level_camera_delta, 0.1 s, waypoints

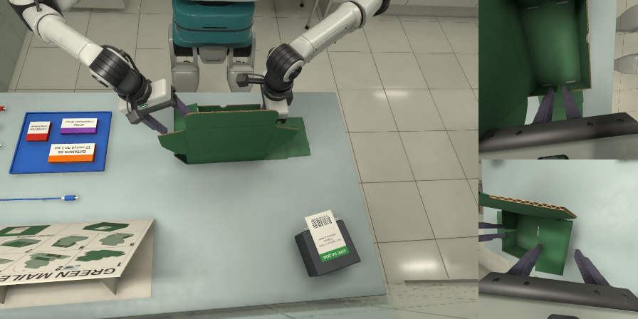R -111 690 405, 42 91 4, -90 42 -10, 85. L 135 704 426, 0 100 0, -11 0 99, 23. Base. Camera 781, 8 91 41, 100 -9 0

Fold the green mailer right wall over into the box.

R514504502500500502492 L501511499502501501502 B500500500
